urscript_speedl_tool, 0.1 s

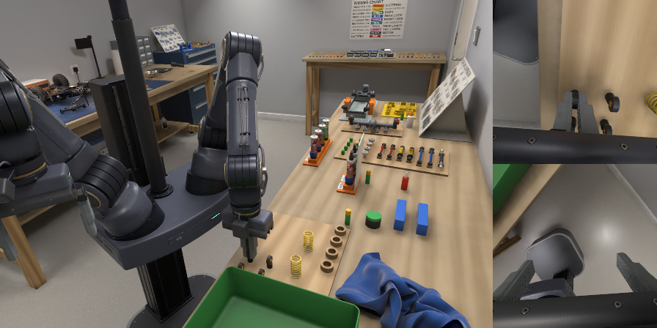R -345 335 426, 1 100 0, -92 1 -40, 110. L -30 552 611, 0 100 1, 89 0 -45, 7. Base. Camera 589, -3 45 89, 100 7 0

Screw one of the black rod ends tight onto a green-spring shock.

speedl(in_tool([0.000, 0.000, 0.000, 0.00, 0.00, 0.00]), a=5) # right
rq_move(0) # right
speedl(in_tool([0.006, -0.003, -0.082, 0.00, 0.00, 0.00]), a=5) # left
rq_move(255) # left
set_base([0.000, 0.000, 0.00])
